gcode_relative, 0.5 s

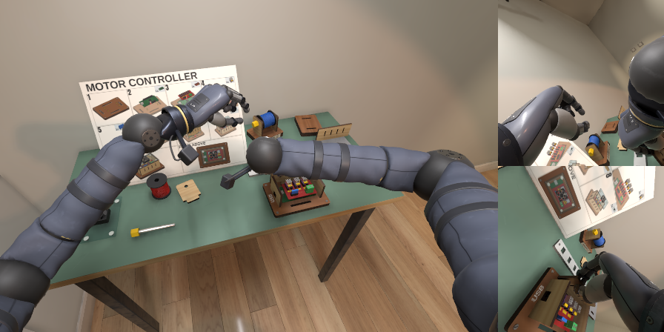R 554 -207 74, 3 -51 -86, 100 5 1, 1, tips 15 39 124, 23 55 125, 6 55 125, -10 42 56, -22 42 51. L 597 -114 243, 35 -68 -64, -29 57 -77, 5, tips 15 -32 124, 15 -62 126, 6 -44 74, -10 -40 66, -21 -39 60. Base. Head -14 46. Camera 129 -19 559, 68 -16 -71, -23 -97 0

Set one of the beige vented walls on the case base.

T1 G91 G1 X-4.9 Y-0.4 Z-0.8 A0.0 B-2.0 C0.5 S0.0
T1 M100 (middle) -0.2 -1.2 -1.0
T2 G91 G1 X0.0 Y0.0 Z0.0 A0.0 B0.0 C0.0 S5.5
